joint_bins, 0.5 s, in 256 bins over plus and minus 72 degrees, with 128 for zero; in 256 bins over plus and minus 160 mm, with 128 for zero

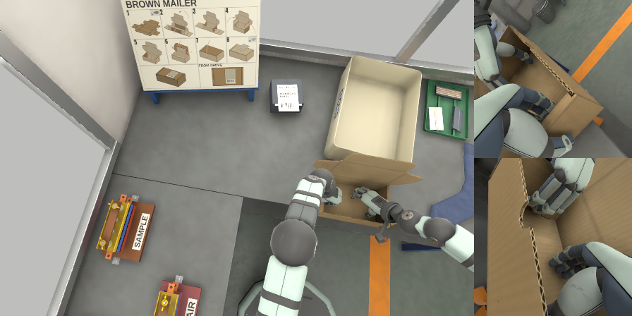R joints 93 36 67 95 33 11 -75, 548 -91 834, 1 0 -100, 76 66 1, 61, tips 13 3 104, 18 76 105, 3 77 105, -10 77 102. L joints 115 -1 15 76 -14 -35 -75, 538 48 851, 2 21 -98, 0 98 21, 25, tips 13 -22 104, 18 -59 105, 3 -60 104, -10 -59 102. Torso joints 710. Base. Camera 304 302 1827, 32 6 -94, 17 -98 0

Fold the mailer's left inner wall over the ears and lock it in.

128 128 128 128 128 128 128 189 128 128 129 128 128 128 129 127 128 128 128 128 128 131 128 129 125 128 127 22 128 123 126 128 132 127 128 132 127 128 130 127 128 128 128 128
